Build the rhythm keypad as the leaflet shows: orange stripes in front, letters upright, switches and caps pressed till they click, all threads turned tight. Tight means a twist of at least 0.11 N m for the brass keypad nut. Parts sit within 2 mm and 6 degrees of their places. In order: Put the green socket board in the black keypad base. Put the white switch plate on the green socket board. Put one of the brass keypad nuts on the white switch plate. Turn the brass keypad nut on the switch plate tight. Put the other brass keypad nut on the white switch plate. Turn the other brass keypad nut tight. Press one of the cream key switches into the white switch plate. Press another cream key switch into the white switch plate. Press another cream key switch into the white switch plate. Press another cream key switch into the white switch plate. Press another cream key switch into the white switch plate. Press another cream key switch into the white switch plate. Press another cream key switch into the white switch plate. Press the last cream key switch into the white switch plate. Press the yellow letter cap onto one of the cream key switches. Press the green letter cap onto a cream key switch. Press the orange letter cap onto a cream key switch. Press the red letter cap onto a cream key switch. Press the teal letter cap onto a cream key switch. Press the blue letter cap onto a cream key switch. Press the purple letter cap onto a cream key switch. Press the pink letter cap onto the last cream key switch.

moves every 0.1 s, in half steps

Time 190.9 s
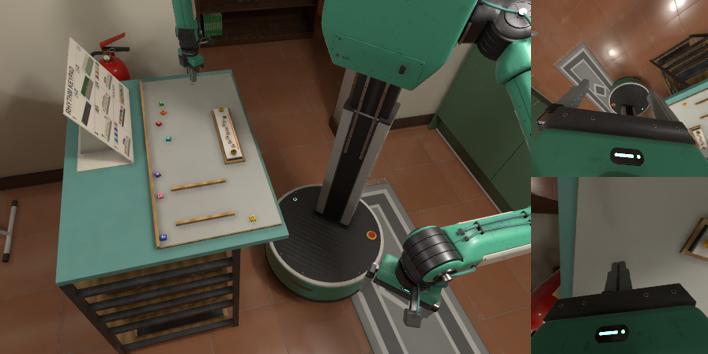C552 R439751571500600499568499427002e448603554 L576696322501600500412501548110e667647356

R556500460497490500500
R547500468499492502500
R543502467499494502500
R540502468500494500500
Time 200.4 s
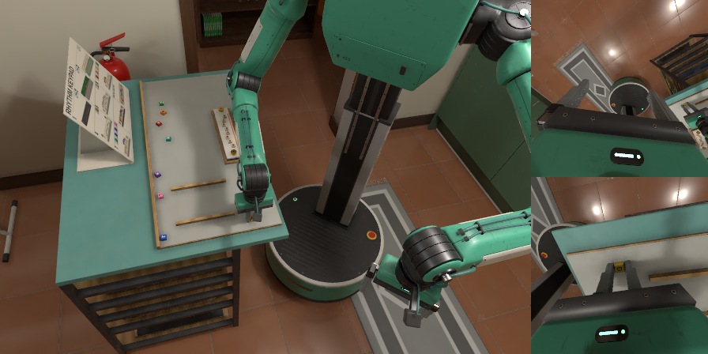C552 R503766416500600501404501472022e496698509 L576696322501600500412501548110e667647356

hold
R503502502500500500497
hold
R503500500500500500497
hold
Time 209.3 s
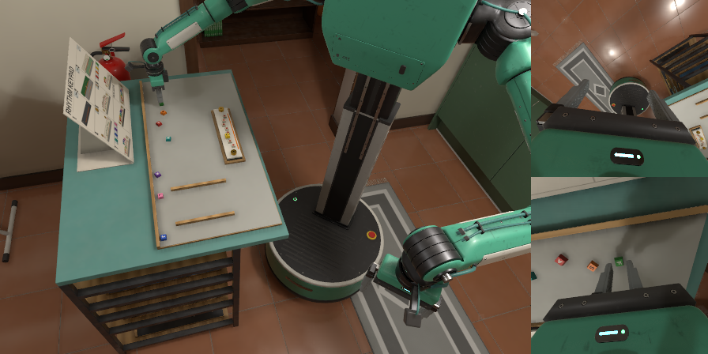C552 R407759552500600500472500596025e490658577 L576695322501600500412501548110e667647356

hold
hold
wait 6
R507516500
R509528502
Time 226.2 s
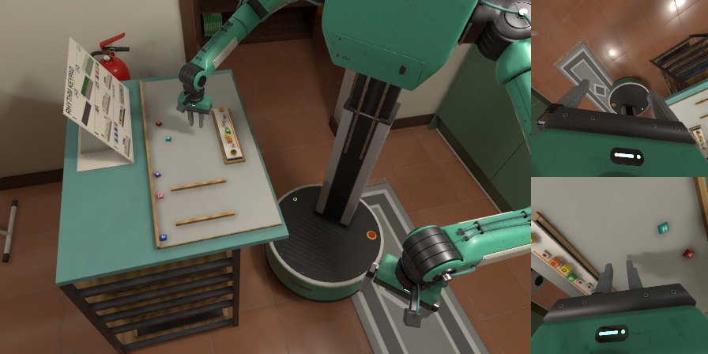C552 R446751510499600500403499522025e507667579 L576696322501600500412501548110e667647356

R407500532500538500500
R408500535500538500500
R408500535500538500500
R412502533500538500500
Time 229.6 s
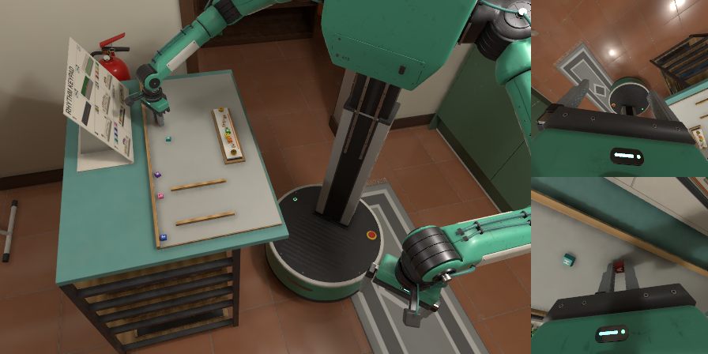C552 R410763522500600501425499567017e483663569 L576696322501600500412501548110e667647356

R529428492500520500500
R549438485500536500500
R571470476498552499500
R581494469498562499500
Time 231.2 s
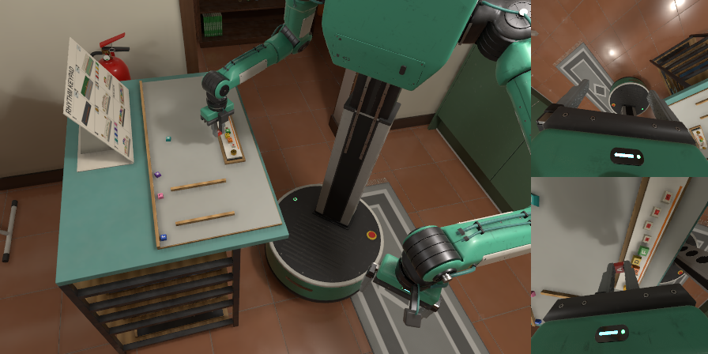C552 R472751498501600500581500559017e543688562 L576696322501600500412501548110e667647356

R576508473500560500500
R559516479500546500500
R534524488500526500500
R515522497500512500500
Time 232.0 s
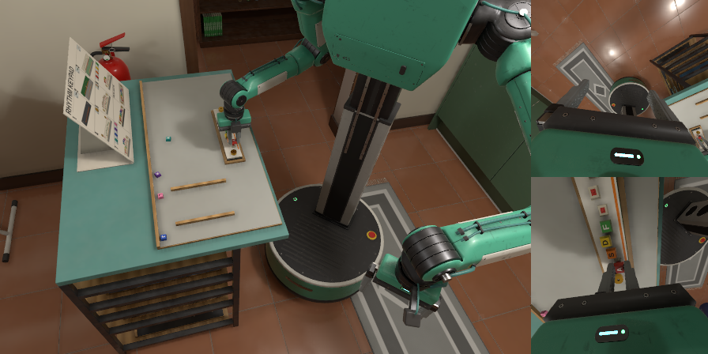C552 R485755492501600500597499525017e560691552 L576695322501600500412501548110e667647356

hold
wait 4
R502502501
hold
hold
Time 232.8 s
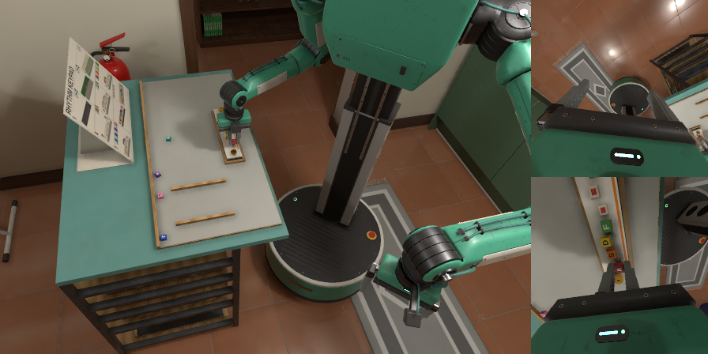C552 R485756492501600500597499526017e560691552 L576696322501600500412501548110e667647356

hold
R500504500501500498491
R499510502503500500500
R499512502
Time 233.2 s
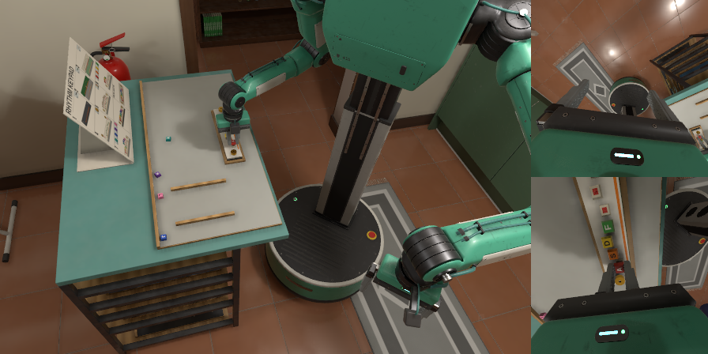C552 R484757492501600501597499525017e559692551 L576696322501600500412501548110e667647356

R503512502
R504510501
R504508501
R503508500
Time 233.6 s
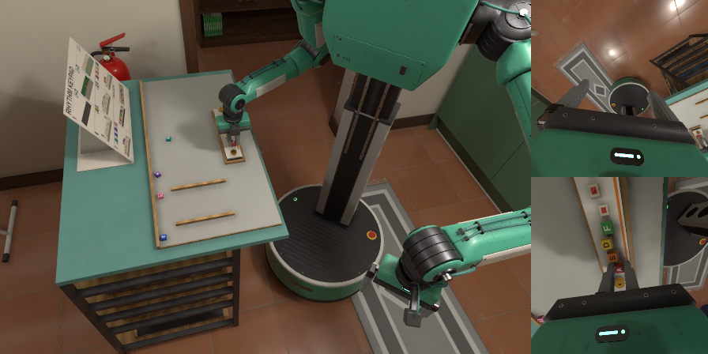C552 R484759493501600501597498525017e559692551 L576695322501600500412501548110e667647356

R503510500
R503512500
R503516500
hold
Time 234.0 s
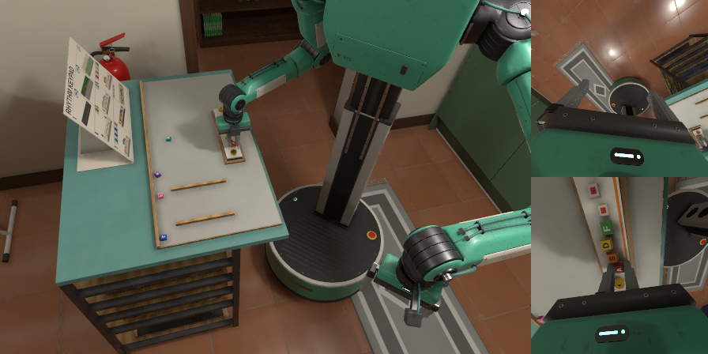C552 R484759493501600502597499525017e559692551 L576695322501600500412500548110e667647356

hold
R503510500
R503504500
R503502500
R501498498
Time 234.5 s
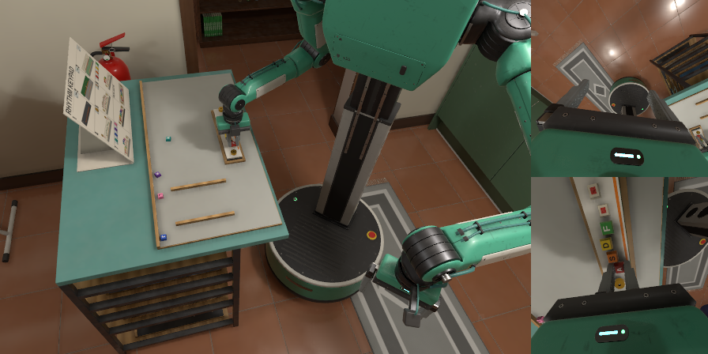C552 R484759493501600502597498525017e559692551 L576696322501600500412501548110e667647356

hold
hold
R503500500499498502510
R503500500499498502508
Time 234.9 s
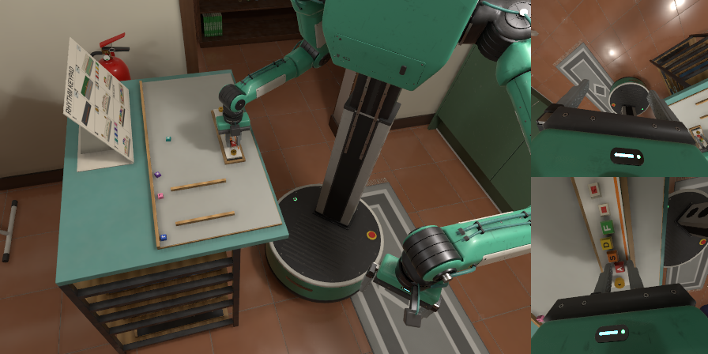C552 R484759492501600501597499526027e559692551 L576695322501600500412501548110e667647356

R502502501500500500500
R502500501
R502488501500498500500
R495474504500494500500e459508501
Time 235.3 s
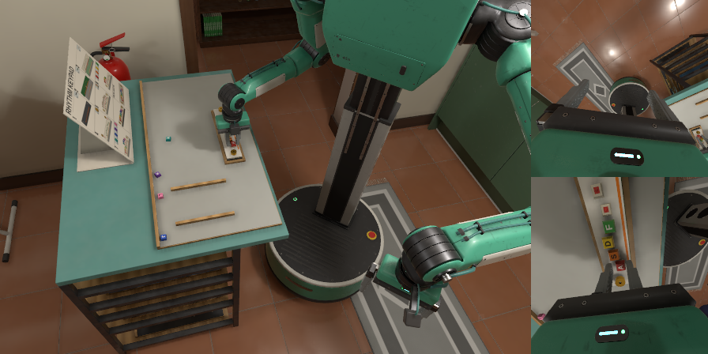C552 R484757492501600501596498527025e559692551 L576696322501600500412501548110e667647356

R472470507500480500500e429508514
R447474510500464500500
R429486514500452500500
R421498515498448499500
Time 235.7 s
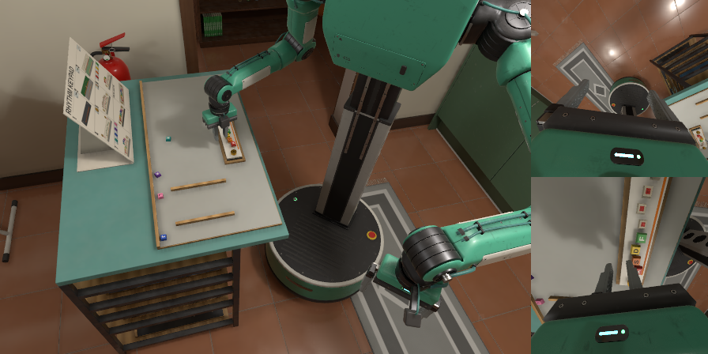C552 R470752495501600502584498554025e544691558 L576696322501600500412501548110e667647356

R419500514498446499500
R422500513499446502500
R422500513499446502500
R421500515500446500500e381474505
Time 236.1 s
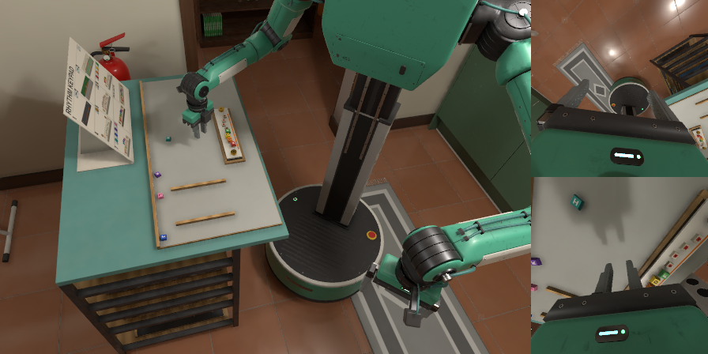C552 R451752498501600501555499584025e522686564 L576696322501600500412501548110e667647356

R421500515500446500500
R419502514499446502500
R419502514499446502500
R423502515500448500500
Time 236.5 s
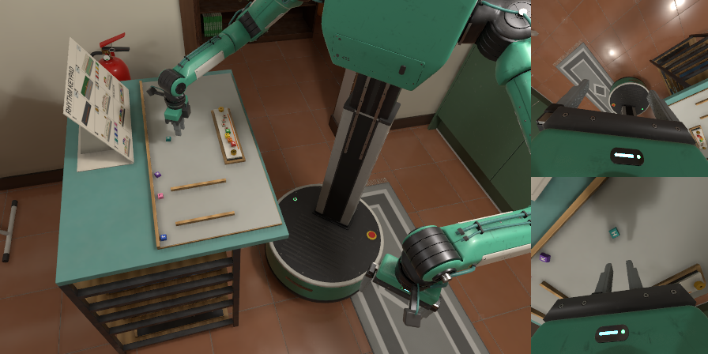C552 R432752501500600501516499599025e502678566 L576696322501600500412501548110e667647356

R432514513500454500500
R446530512500464500500
R470534507499478502500
R490530503499490502500
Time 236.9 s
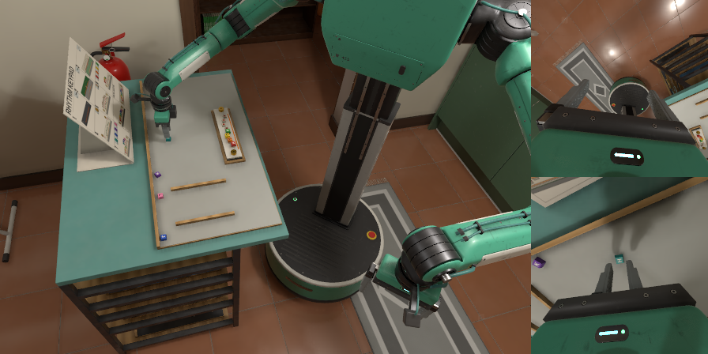C552 R422758502501600501493499600025e492675564 L576696322501600500412501548110e667647356

R499516502
R504506501
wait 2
R503500502
hold
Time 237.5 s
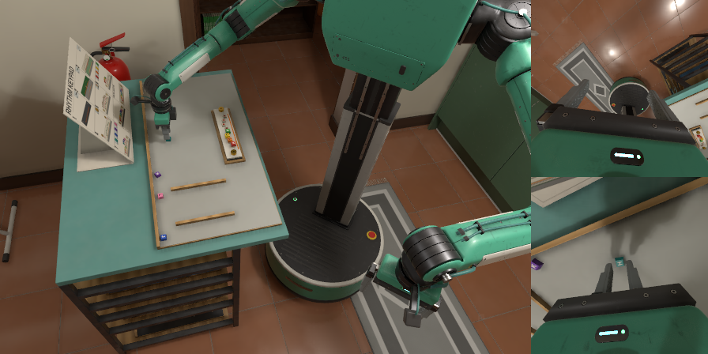C552 R422760502500600500492500600025e492675563 L576696322501600500412501548110e667647356

hold
R506498502
hold
hold
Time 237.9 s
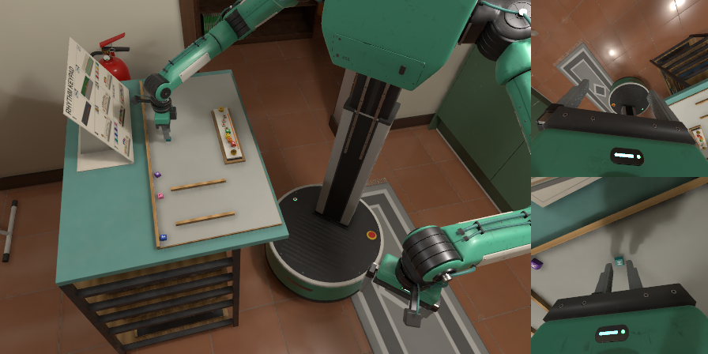C552 R422759502500600501492500600025e492675563 L576696322501600500412501548110e667647356

hold
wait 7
R504514501
R504528501
R504530501
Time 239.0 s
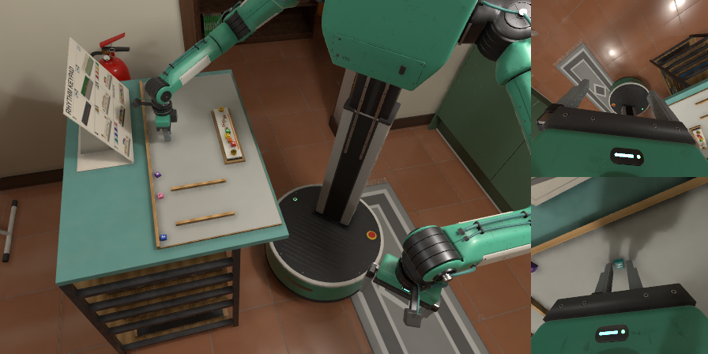C552 R422763503500600501492499600025e492676562 L576696322501600500412501548110e667647356

R503524500498500499497
R504514501
R504504501500500500497
hold
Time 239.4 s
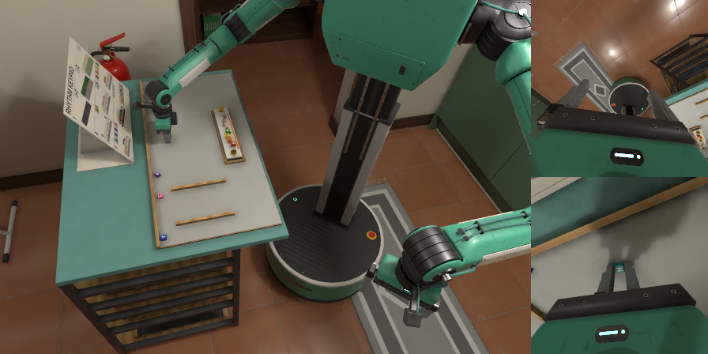C552 R422766502501600500492500600019e492678560 L576696322501600500412501548110e667647356

R504500501499500502497
hold
R504500501500500500497
hold
R504498501
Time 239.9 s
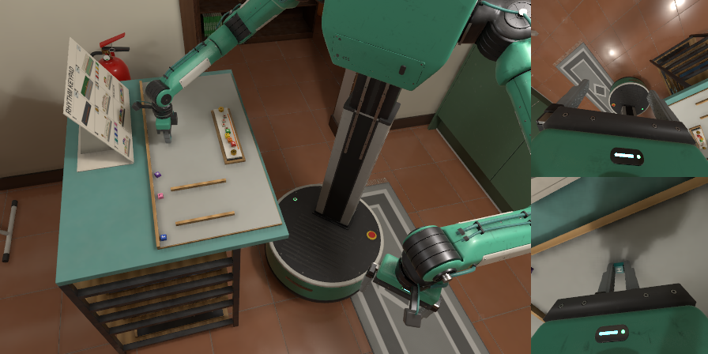C552 R422766502501600500492500600017e492678561 L576696322501600500412501548110e667647356

R503482502
R506462502500502500500
R524440505500514500500
R541428509500528500500
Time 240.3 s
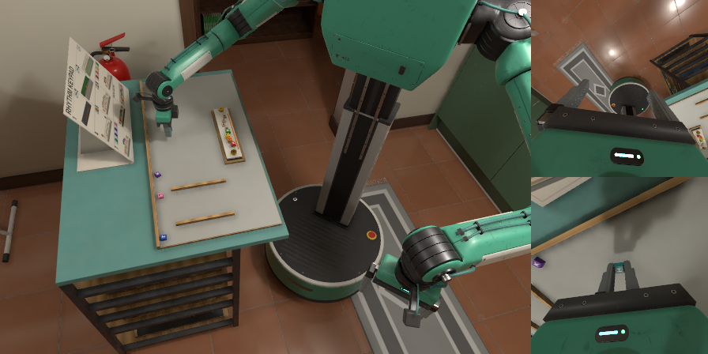C552 R425755503500600500499500600017e493675564 L576696322501600500412501548110e667647356

R566452515500544500500
R584482519500558500500
R591498519500564500500
R592502518500564500500
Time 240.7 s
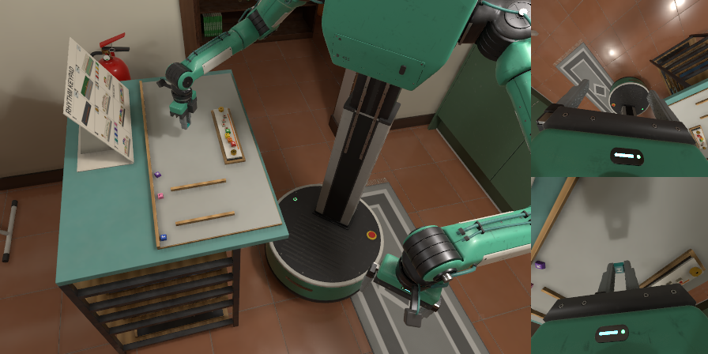C552 R442751507500600500542500591017e511678570 L576696322501600500412501548110e667647356

R591504519501564498500
R591502519501564498500
R591502519500564500500
R590502521500564500500e588522474
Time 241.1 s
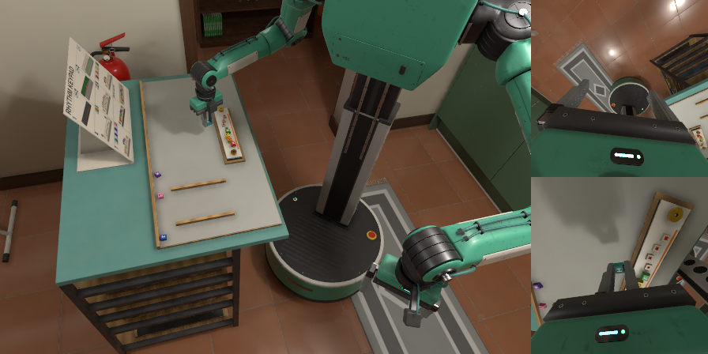C552 R462751511501600500580500559017e536684569 L576696322501600500412501548110e667647356

R587506521500562500500e583518467
R578510519500556500500e576518463
R556518512500538500500e545518464
R531524506500520500500e509518472
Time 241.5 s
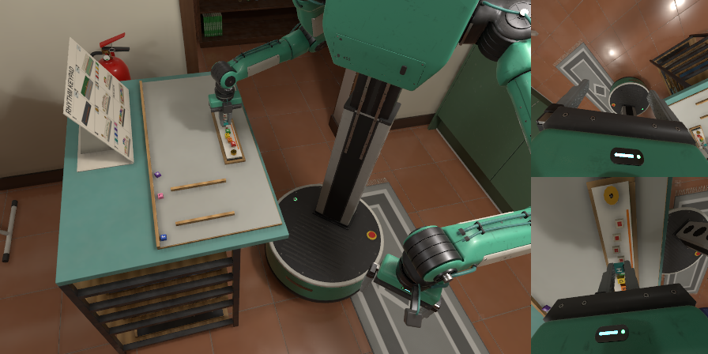C552 R476754514501600500596499527017e557684563 L576696322501600500412500548110e667647356

R513518503e486516482
Re474514488
R503502502500500500500
hold
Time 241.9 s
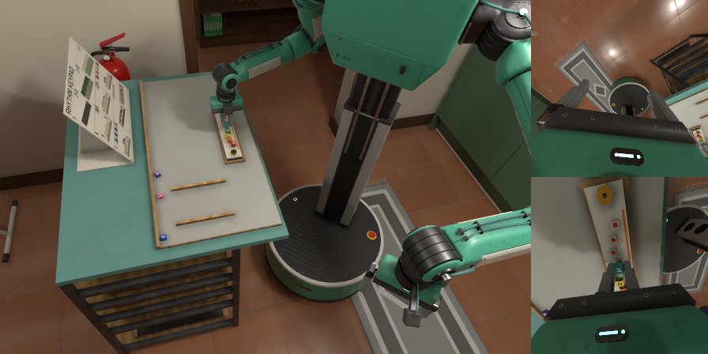C552 R477755514501600500597499525017e559685562 L576696322501600500412501548110e667647356

hold
hold
R503502500
hold
hold
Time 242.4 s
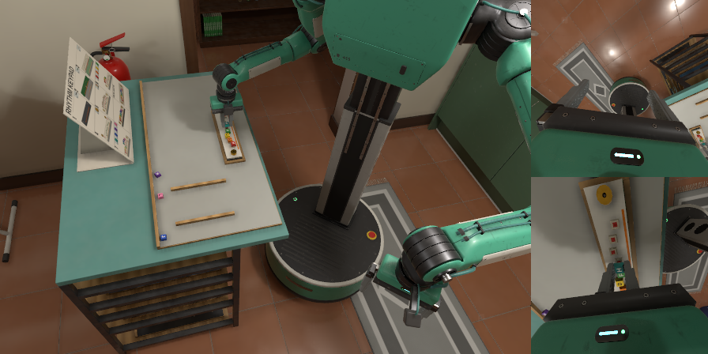C552 R477755514501600500597499526017e559685562 L576696322501600500412501548110e667647356

hold
hold
hold
hold
R502502501
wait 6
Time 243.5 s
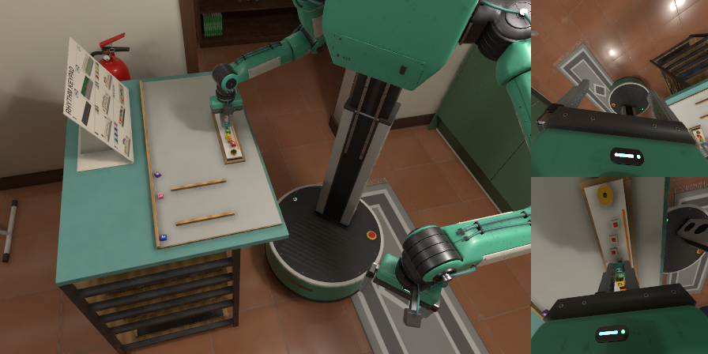C552 R477755514501600500597499526017e559685562 L576696322501600500412501548110e667647356

R504504501499500504491
R504506501498500509500
R504508501499500512500
R503508502499500512500
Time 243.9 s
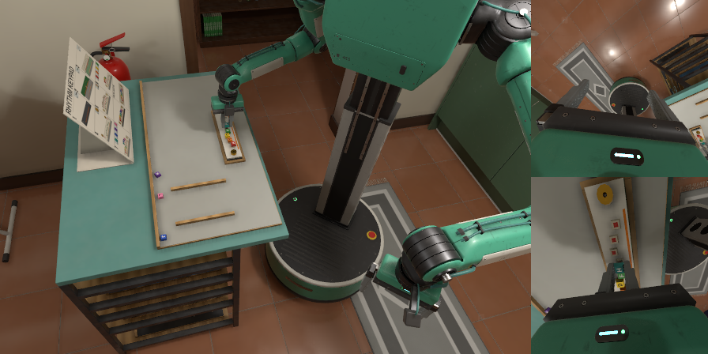C552 R477756514495600499597505525017e562684562 L576696322501600500412501548110e667647356

R503510502
R504512501
R503510500
R502508501
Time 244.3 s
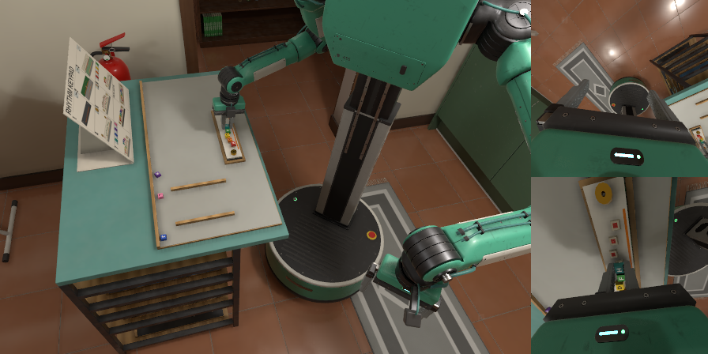C552 R477758514493600499596507526017e564684561 L576696322501600500412501548110e667647356

R503508502
R504510501499500502500
R504512501
R504514501
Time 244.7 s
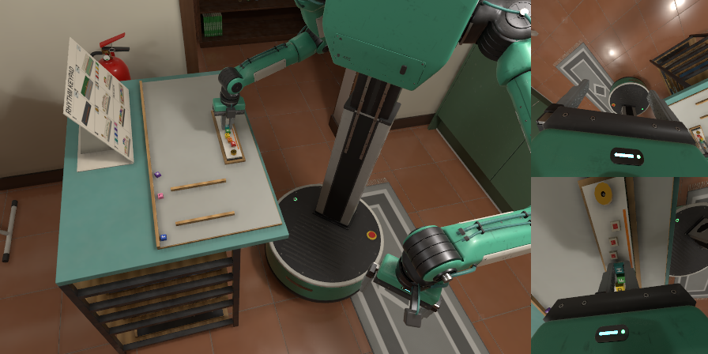C552 R477759515492600499596508526017e564684561 L576695322501600500412501548110e667647356

hold
hold
R504510501
R504504501
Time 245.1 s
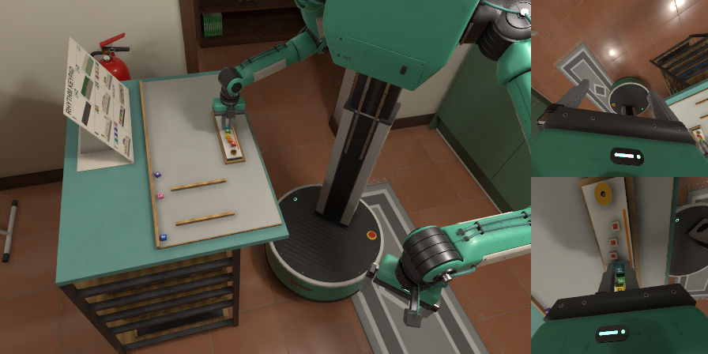C552 R477759515492600499596508526017e564684561 L576696322501600500412501548110e667647356

R504500501
R504498501
hold
hold
R503500500500500500511
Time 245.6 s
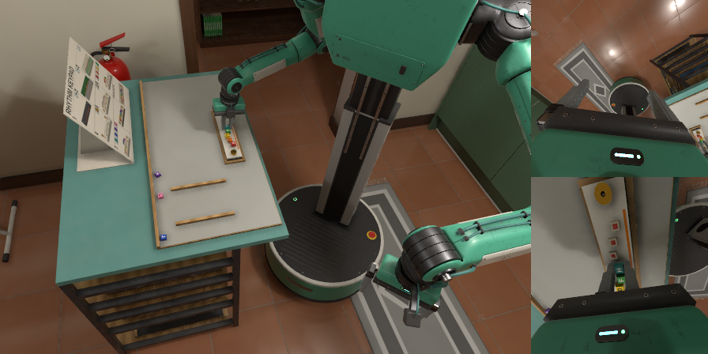C552 R477759515492600499596508525017e564684561 L576695322501600500412501548110e667647356

hold
R504502501
R504500501
R502486497
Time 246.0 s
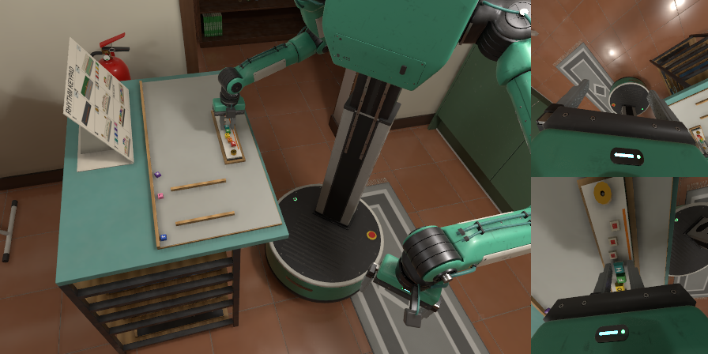C552 R477759514493600499596508525028e564684561 L576696322501600500412501548110e667647356

R500472490500496500500
R491468463503484500500e438522498
R481472433503474500496e411534488
R472484415503468500500e396544471
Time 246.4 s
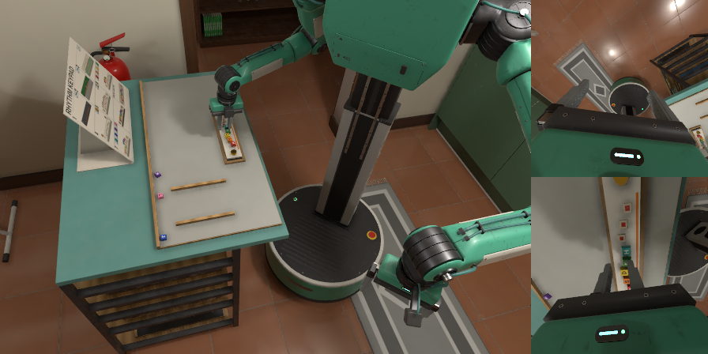C552 R474752506493600499593507536025e557686561 L576695322501600500412501548110e667647356

R469496406503466500500e389548458
R468500403502464497500e386544448
R471500403502464497500e386540441
R471500403501464498500
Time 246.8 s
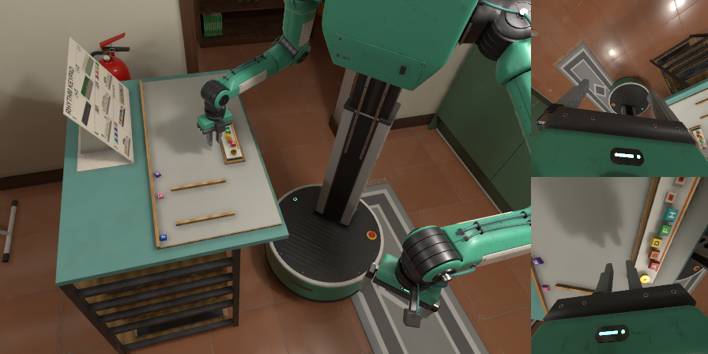C552 R466752484495600500580504560024e537694553 L576695322501600500412501548110e667647356

R470500404501462498500
R468500403501462498500
R470500401501464498500
R470500401501464498500
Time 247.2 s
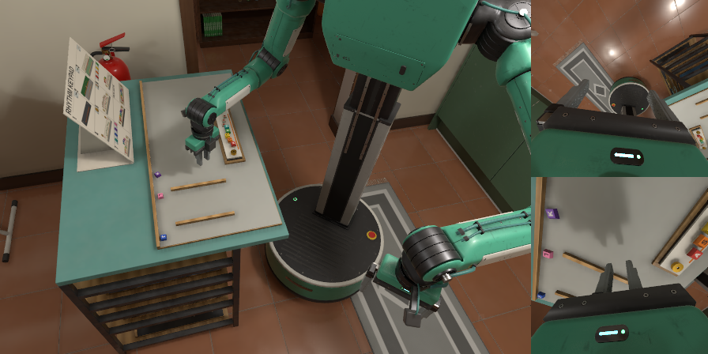C552 R459752462496600500560502580024e518699539 L576696322501600500412501548110e667647356

R470500404501464498500
R470500404501464498500e410498406
R470500401500464500500
R468498403500464500500
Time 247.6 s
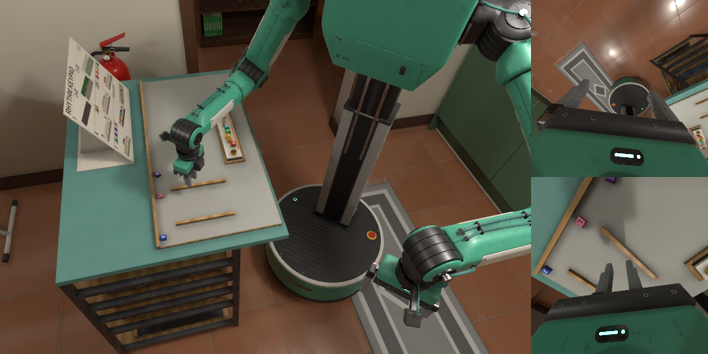C552 R451752440498600500535501594024e501699522 L576696322501600500412501548110e667647356

R468498403500464497500
R468498403500464497500
R470500401500464500500
R470500401500464500500
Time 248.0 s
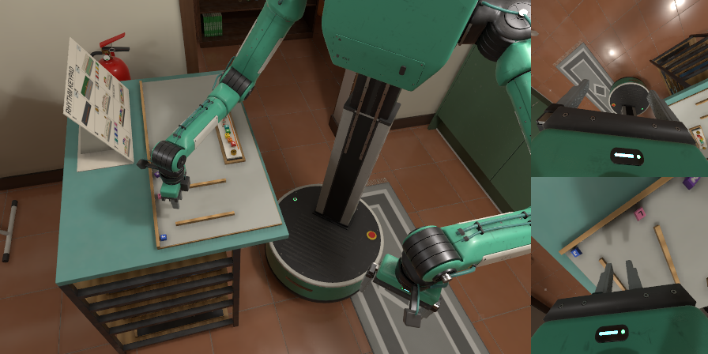C552 R443752417499600501507499600024e490695501 L576696322501600500412501548110e667647356

R470500407500464497500
R475514418498468499500
R481528433498474499500
R489534462500484500500
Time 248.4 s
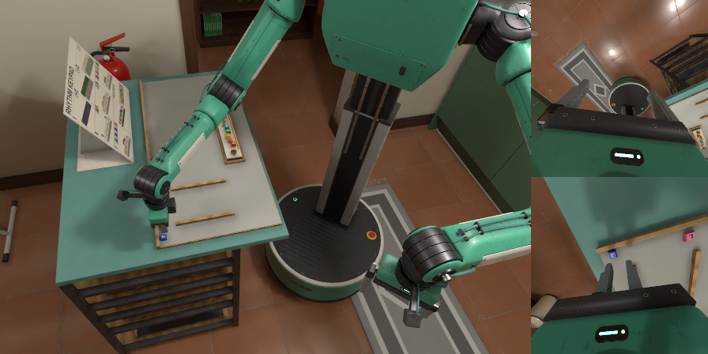C552 R437755400501600501485499599024e483689481 L576696322501600500412501548110e667647356

R498532486
R504520501
hold
R503500502
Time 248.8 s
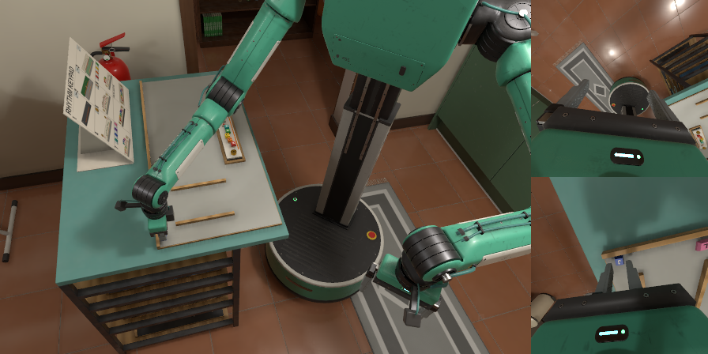C552 R436760396501600501480499598024e484688478 L576696322501600500412501548110e667647356

hold
hold
hold
hold
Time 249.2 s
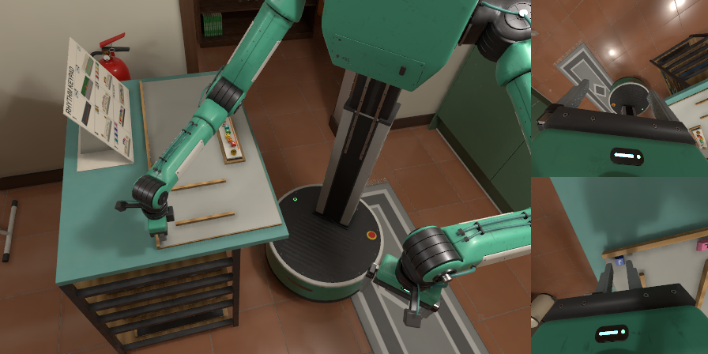C552 R436760396501600501480499598024e484688478 L576696322501600500412501548110e667647356

hold
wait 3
R505512504
R505524506497500500500
R505526504
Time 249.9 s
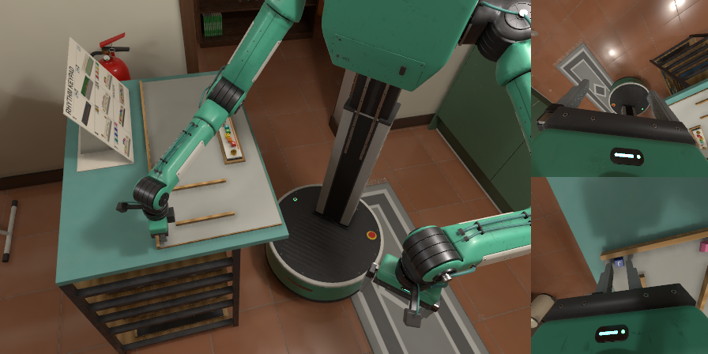C552 R436763397501600500480500598024e484688478 L576696322501600500412501548110e667647356

R503520502499500502497
R503510502
R505502504500500500497
hold
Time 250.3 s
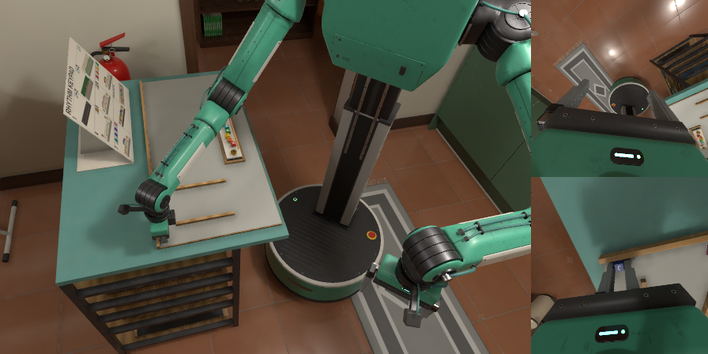C552 R436766397501600500480500598018e485688477 L576696322501600500412501548110e667647356

R503500502500500500497
hold
R503496502
R503484502
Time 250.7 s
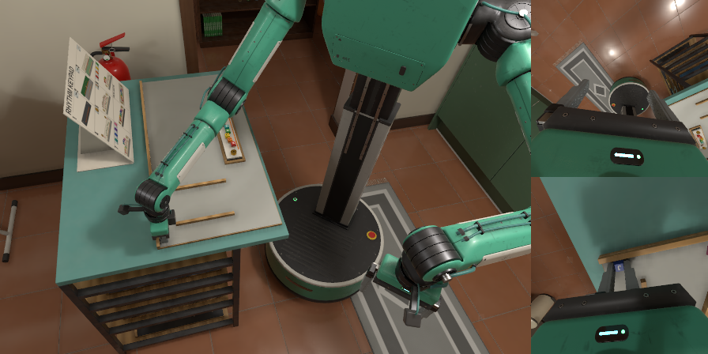C552 R436766397501600500480500598017e485688477 L576696322501600500412501548110e667647356

R506474509
R513476533
R521486559
R525494572
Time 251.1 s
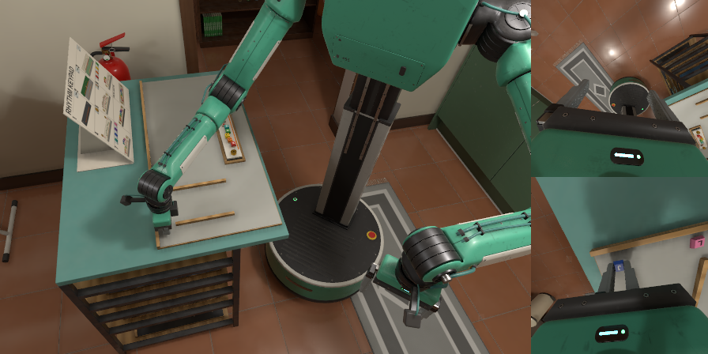C552 R438761403501600500480500598017e485691487 L576696322501600500412501548110e667647356

R526500575e497508553
R523510563e495502539
R518518549
R512520527
